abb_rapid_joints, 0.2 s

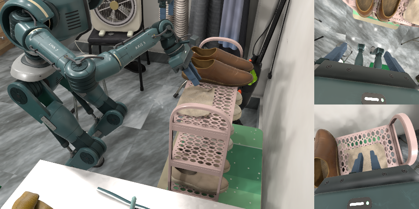R joints 76 30 -71 92 47 -82 57, 617 -131 877, 60 -1 -80, 0 -100 1, 22. L joints 108 34 -87 98 -73 101 -114, 441 127 986, 0 0 -100, 0 -100 0, 110. Torso joints 270. Camera 744 -1042 1452, -23 77 -60, 96 28 0
T_ROB_R: MoveAbsJ [76.2,30.2,-71.1,91.7,46.9,-82.3,57.0], vmax, fine, tool0;
T_ROB_R: g_MoveTo 21.5;
T_ROB_L: MoveAbsJ [108.2,34.2,-86.6,97.9,-72.9,101.2,-114.2], vmax, fine, tool0;
T_ROB_L: g_MoveTo 110.0;
Set_torso [270.0];

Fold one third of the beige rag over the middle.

T_ROB_R: MoveAbsJ [73.2,33.3,-72.4,96.3,38.8,-77.6,60.7], vmax, fine, tool0;
